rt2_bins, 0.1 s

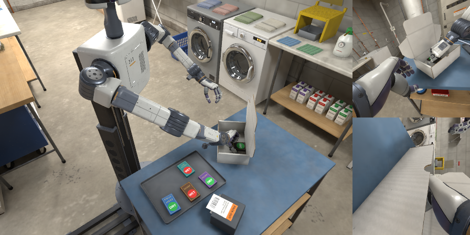R 599 127 818, 63 15 -77, -24 97 0, 72, tips 15 -13 123, 15 106 124, 7 43 74, -10 41 65, -21 40 59. L 407 325 937, 30 -37 -88, -93 10 -36, 32, tips 15 -23 124, 21 -70 125, 4 -70 125, -13 -71 122, -28 -73 109. Base. Camera 651 -788 1860, -30 67 -68, 93 36 -5

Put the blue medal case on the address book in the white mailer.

0 128 128 129 128 128 128 62 128 128 128 128 128 128 128 128 128 128 128 128 128 128 128 128 128 128 128 128 128 170 128 128 128 128 128 128 128 128 128 128 128 128 128 128 128 128 128 128
